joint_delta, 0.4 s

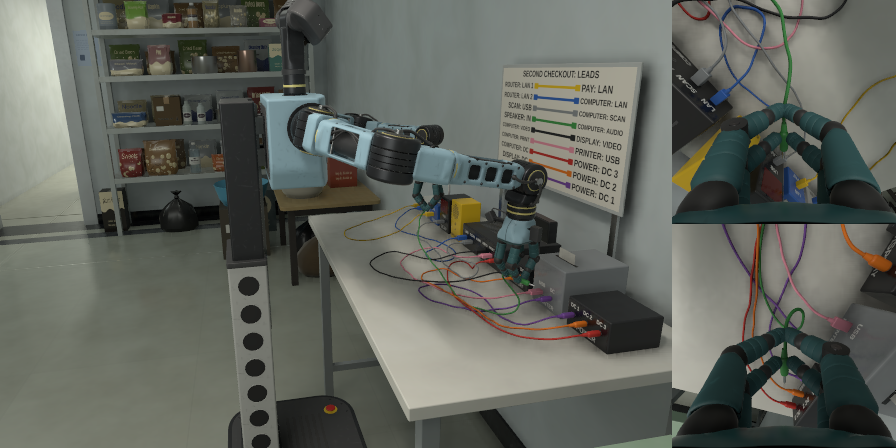R joints 75 72 -87 84 89 -79 -10, 474 -445 107, -1 4 -100, 93 38 0, 0, tips 19 -4 129, 19 6 130, -19 10 131, -19 -10 131. L joints 72 32 -80 97 77 -90 28, 467 92 128, -3 -4 -100, -82 57 0, 0, tips 18 4 130, 19 -5 131, -19 -10 130, -19 10 130. Torso joints 769. Base. Camera -106 -1443 560, 17 94 -29, 98 -19 -3

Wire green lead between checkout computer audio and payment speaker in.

R502439490625467491492500t500527480i500460463m500457463r500544463 L489500482487490521341501t500470478i500542461m500541466r500459465 B500500500
